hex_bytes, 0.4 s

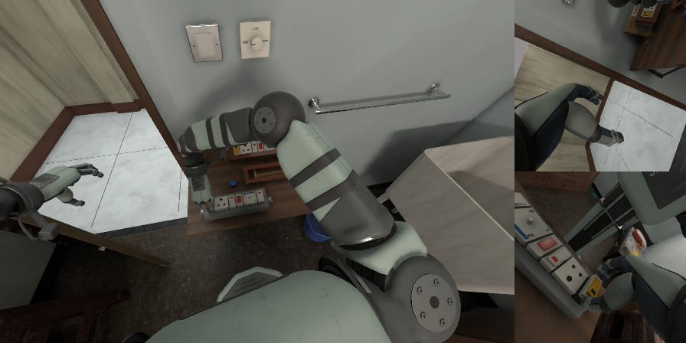R -159 524 247, -4 100 -2, 22 -1 -97, 40, tips 13 10 105, 21 62 105, 5 62 105, -9 36 47. L -439 391 226, -17 94 28, -20 25 -95, 66, tips 12 0 104, 19 -79 105, 5 -79 105, -9 -34 55. Base. Head -19 54. Camera 1432, 0 81 58, 100 0 0

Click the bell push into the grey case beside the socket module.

80980489B7E27FD7E5B4682991E7667EF76F7D87F37627A18007FF80E8008008008008008002D0800800800800800800800800800800800800800800800800800
